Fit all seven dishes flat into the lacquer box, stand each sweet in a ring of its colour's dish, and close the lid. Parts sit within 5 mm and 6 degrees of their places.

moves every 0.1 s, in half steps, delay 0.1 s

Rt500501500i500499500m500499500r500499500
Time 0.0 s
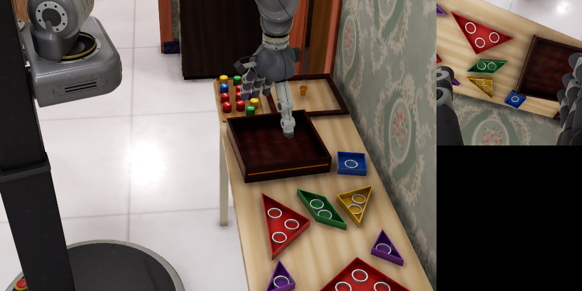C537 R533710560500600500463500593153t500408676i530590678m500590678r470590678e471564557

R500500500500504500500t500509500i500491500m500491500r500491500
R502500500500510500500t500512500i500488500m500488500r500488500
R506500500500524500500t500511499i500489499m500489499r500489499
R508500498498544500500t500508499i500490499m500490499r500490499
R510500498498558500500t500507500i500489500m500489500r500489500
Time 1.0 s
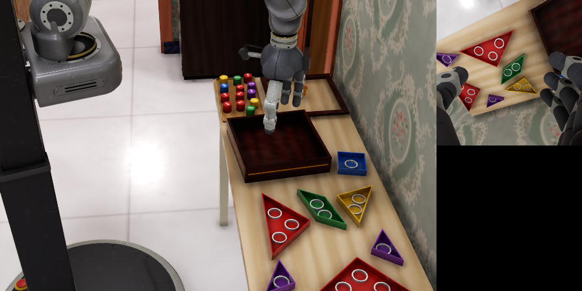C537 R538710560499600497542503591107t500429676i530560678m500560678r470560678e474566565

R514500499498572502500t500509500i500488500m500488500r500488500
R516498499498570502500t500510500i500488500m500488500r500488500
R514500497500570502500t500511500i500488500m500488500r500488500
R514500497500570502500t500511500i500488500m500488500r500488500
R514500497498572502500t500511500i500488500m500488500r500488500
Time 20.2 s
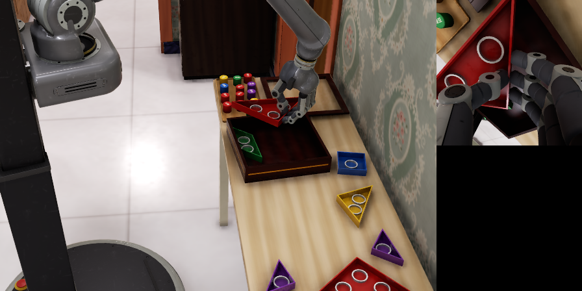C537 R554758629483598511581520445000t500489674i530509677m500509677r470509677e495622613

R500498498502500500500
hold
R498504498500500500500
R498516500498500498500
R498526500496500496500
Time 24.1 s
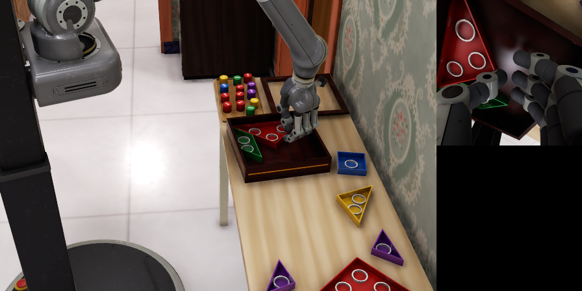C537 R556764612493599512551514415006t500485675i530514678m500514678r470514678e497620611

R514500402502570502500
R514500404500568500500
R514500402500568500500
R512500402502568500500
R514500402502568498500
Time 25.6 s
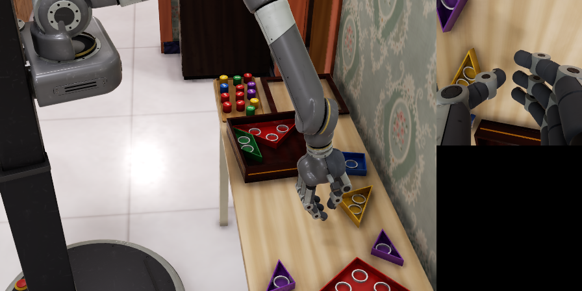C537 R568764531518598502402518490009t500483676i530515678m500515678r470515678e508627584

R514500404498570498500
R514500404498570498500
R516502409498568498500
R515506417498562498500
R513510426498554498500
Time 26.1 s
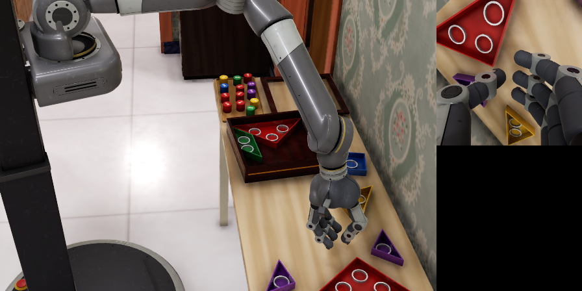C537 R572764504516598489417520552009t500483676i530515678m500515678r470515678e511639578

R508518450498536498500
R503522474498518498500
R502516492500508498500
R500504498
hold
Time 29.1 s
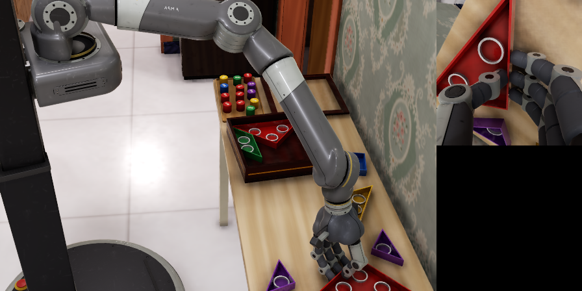C537 R573781495514598485432521570000t500489675i530509678m500510677r470510677e511659569

Rr500485494
R500496500
hold
hold
hold
R500490500
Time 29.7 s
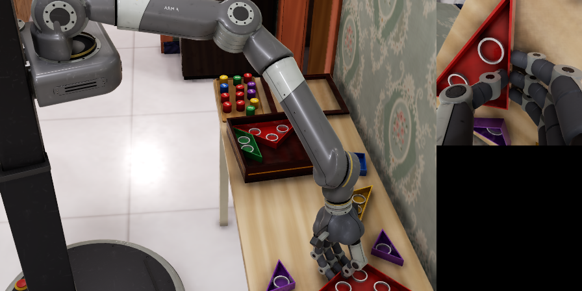C537 R573781495514598485432520570000t500489675i530509677m500510677r470510677e511659569

R500476504
R499448518498492500500
R495422536498482500500
R491404566500470498500
R486400592500460500500
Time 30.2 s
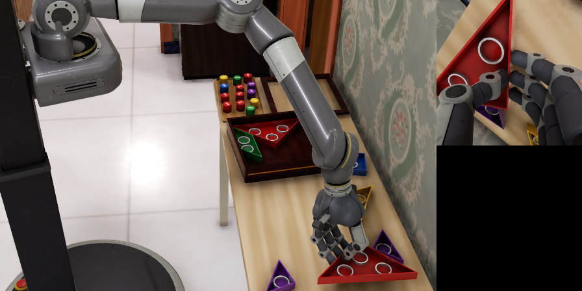C537 R573768500516598486426521563000t500489675i530509677m500510677r470510677e511649574

R484422605498454500500e479408575
R482450611500450500500
R482476613500450502500
R484490609500450502500
R484498611500450500500
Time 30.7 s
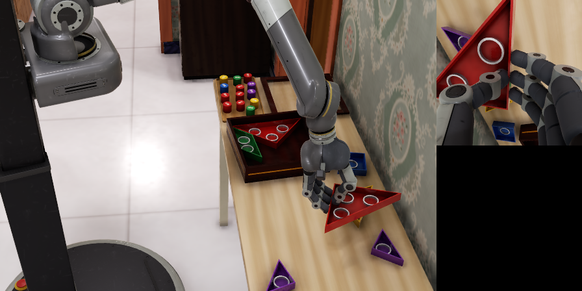C537 R568753530520598494405521524000t500489675i530509677m500510677r470510677e506624592

R486498610500450500500
R484498609500450500500
R484498609502450500500
R486498610502450500500e477478533
R486498610502452500500
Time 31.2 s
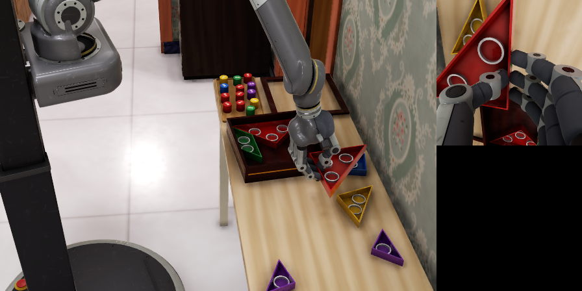C537 R564753561520598504405521477000t500489675i530509677m500510677r470510678e499614602

R484498609500452500500
R484498609500450498500
R486498610502450498500
R486500608502452500500
R488508600502456500500
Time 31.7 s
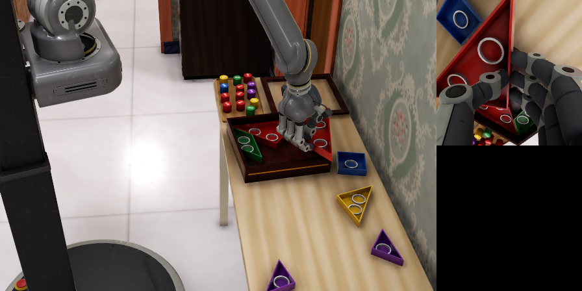C537 R560753591516598513426521436000t500489675i530509677m500510677r470510678e492610611

R489518586502462500500
R492522554502476500500
R495522526502488500500
R500512506
R500502500502500498500
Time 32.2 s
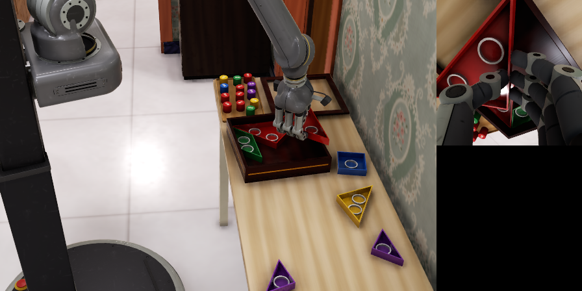C537 R557758608511598517445520419000t500489675i530509677m500510677r470510678e490613616

hold
Rt500527485m500486494r500485493
R500498500
R500510500
R500522500500500502500
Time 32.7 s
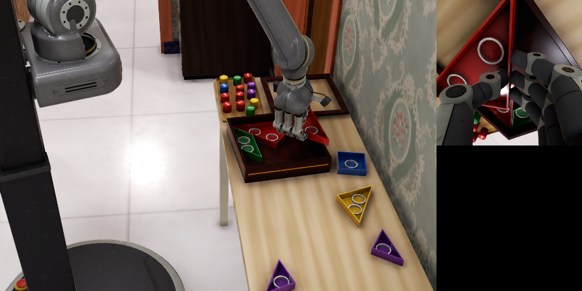C537 R557759608512598517445521419000t500489675i530509677m500510677r470510677e491613616

R502530498
R502534500500500502500
R500538500500502502500
R500538500
R500536500
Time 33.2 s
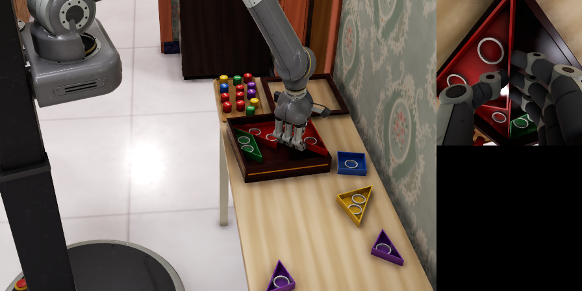C537 R558769608510598516444518420000t500489675i530509677m500510677r470510677e493622616

R500532500
R500528500
R502522500
R500514500
R500508502
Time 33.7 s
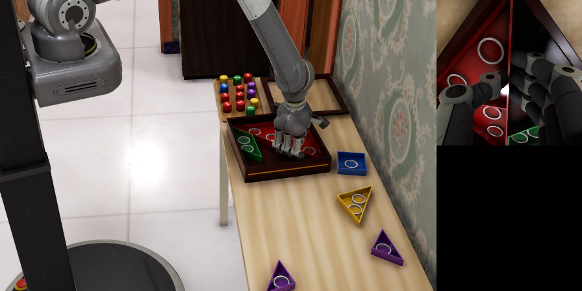C537 R558777608510598516444519420000t500489675i530509677m500510677r470510677e496629615

hold
hold
hold
R500498500500500500500t500514493i500493497m500493497r500492496
Rt500499500i500499500m500499500r500499500
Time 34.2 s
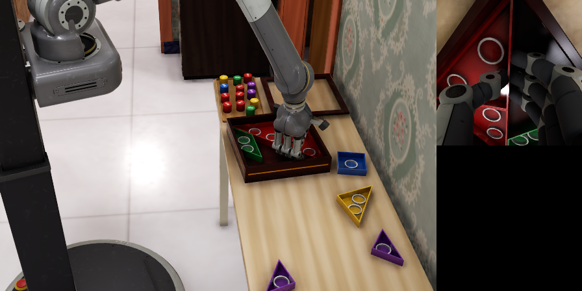C537 R558778608510598516444519420000t500489675i530509677m500510677r470510677e496630615

Rt500498500i500501500m500501500r500502500
Rt500498500i500503500m500503500r500503500
Rt500498500i500503500m500503500r500503500
hold
Rt500499499
Rt500499500i500501500m500501500r500501500
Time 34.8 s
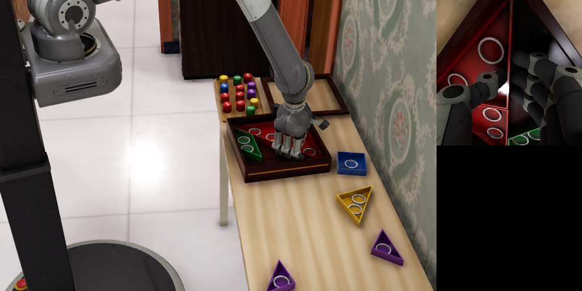C537 R558778608510598516444519420005t500485675i530513678m500513678r470513678e496630615

Rt500499500i500502500m500501500r500501500
Rt500498500m500501500r500501500
Rm500501500
Rt500499500
Rm500501500
hold
R498496498
R498484498500498500500
R499464486500490500500e496472498
R495440462500476500500
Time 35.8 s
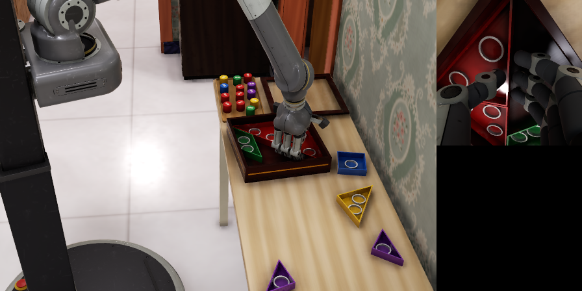C537 R557775608510598516445519419009t500483675i530515678m500515678r470514678e496629615

R493436434500458500500
R490454410500442502500
R486476395498434502500
R486492391498430500500
R484498391500430500500
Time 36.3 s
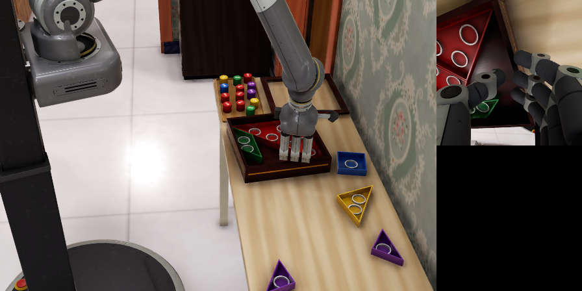C537 R554764586502598517490518402009t500483675i530515678m500515678r470514678e500616602

R484500389500430502500
R486500391500430502500
R486500391500430500500
R486500393498430500500
R484500391498430500500
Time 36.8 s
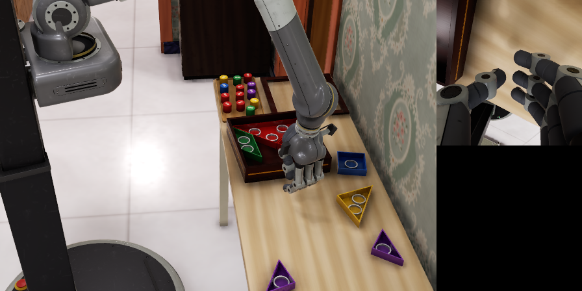C537 R550764555490598514554517418009t500483675i530515678m500515678r470514678e507616578

R484500393500430500500
R484500393500430500500
R484500393500430498500
R484498393500430498500
R484498393498430500500e496504444
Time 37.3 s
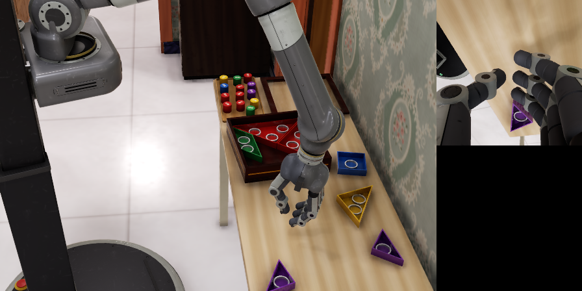C537 R545764525484599506594517470009t500483675i530515678m500515678r470514678e508617558

R486500393498430500500e494506446
R486502399500434500500e490504442
R486500407500440498500
R489506430500454498500
R492516460500472500500
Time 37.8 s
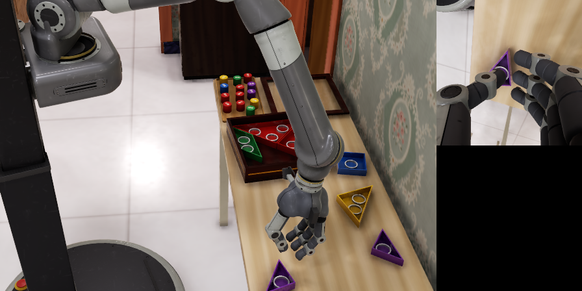C537 R542764497485599496594516530009t500483675i530515678m500515678r470514678e506617541

R497516482498488500500
R500508494498496500500
hold
hold
R500500502
hold
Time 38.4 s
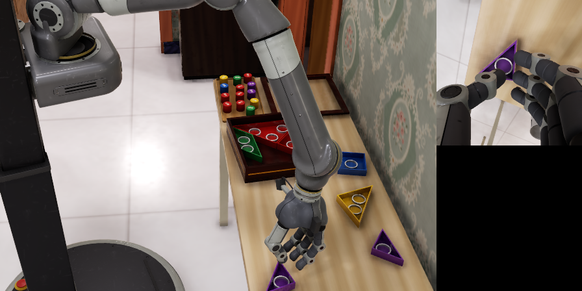C537 R541766494485599494591516539009t500483675i530515678m500515678r470514678e506620537

hold
R500498502
hold
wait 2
R500514500
R502528500
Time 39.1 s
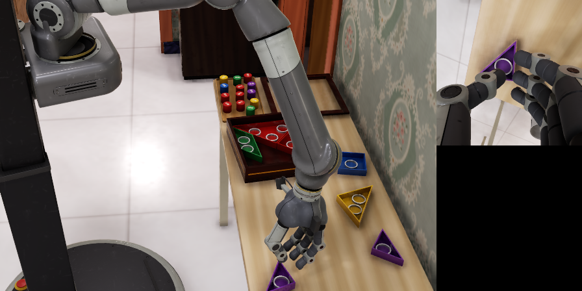C537 R541766494485599494591516539009t500483675i530515678m500515678r470514678e506619537

R502536500
R500536500
R500534500
R500530500
R500522500
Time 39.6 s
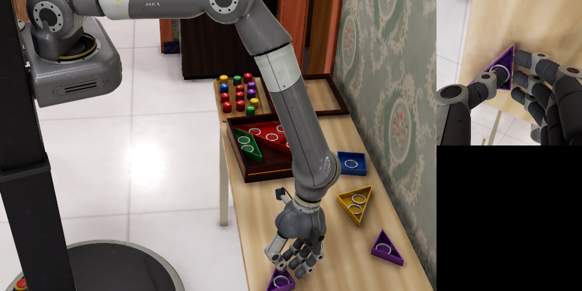C537 R541775494485599494591516539009t500483675i530515678m500515678r470514678e507627536

R498514500
R500506500
hold
hold
hold
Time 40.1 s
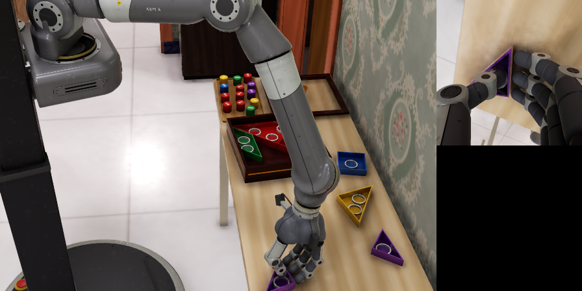C537 R541779494485599494591516539009t500483675i530515678m500515678r470514678e507630535

Rt500504500i500496500m500496500r500496500
hold
Ri500496500m500496500r500496500
Rt500504500i500495500m500495500r500495500
Rt500504500
Rt500504498i500498499m500498499r500498499
Rt500515492i500493496m500493496r500493496
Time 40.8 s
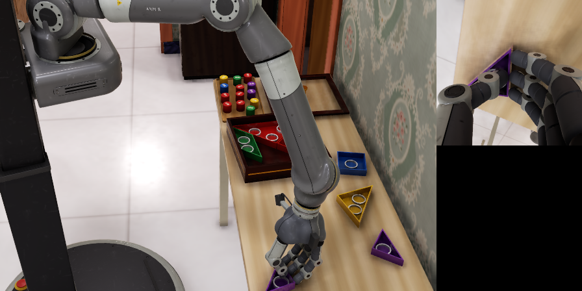C537 R541779494485599494591516539000t500487676i530510678m500510678r470510678e507630535

Rt500525486i500488494m500488494r500488494
Rt500528484i500485493m500486493r500485493
hold
Rm500485493r500485493
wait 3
R500492502500498500500
R500478504500496500500
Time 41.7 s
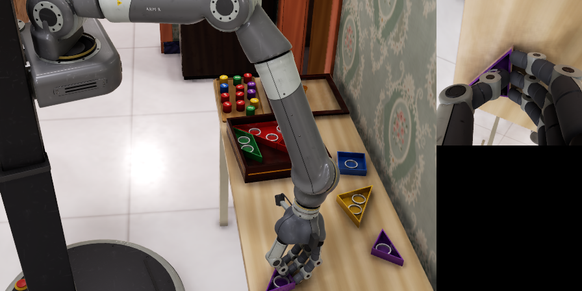C537 R541779494485599494591516539000t500489675i530509677m500509677r470509677e507630535

R503450520500488500500
R506424542500476500500
R509418574500458500500
R512426599500444502500
R514452611500438502500
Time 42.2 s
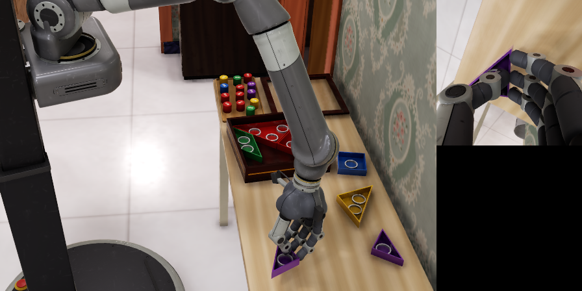C537 R542764503488599491581515556000t500489675i530509677m500509677r470509677e505615542

R514478613500434502500
R514494613500434502500
R516498613500434500500
R514500613500434500500
R514500613500436500500e495492568
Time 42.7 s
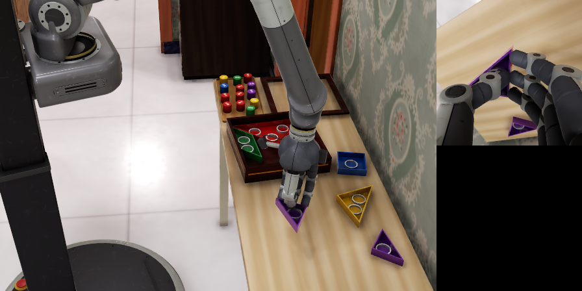C537 R547758534495599485532516593000t500489675i530509677m500509677r470509677e504604560

R514500613500436500500
R514498611500434500500
R514498611500434500500
R514500611500434500500
R516500611500434500500
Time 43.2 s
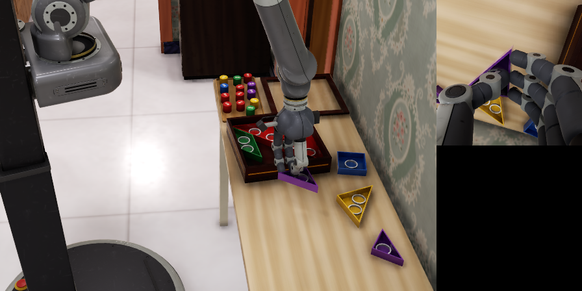C537 R551757565505599485470516594000t500489675i530509677m500509677r470509677e502602577

R514500609500436500500
R512502601502442500500
R511506584502450500500
R508512554500468498500
R505518528500484498500
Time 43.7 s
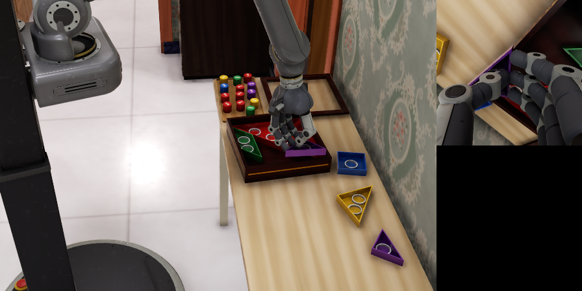C537 R555758594512599490423515562000t500489675i530509677m500509677r470509677e501604586

R502512510502494500500
R500504502502498500500
hold
hold
hold
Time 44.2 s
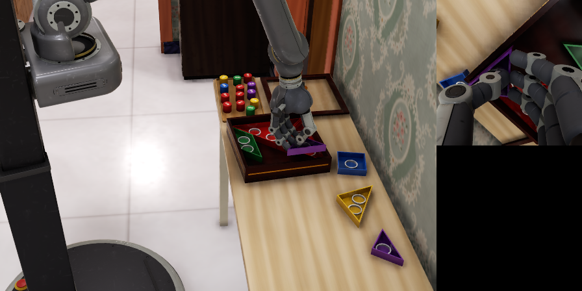C537 R555761597513599491418516556000t500489675i530509677m500509677r470509677e501606588

hold
R500498498
R500498498
hold
hold
R500508500
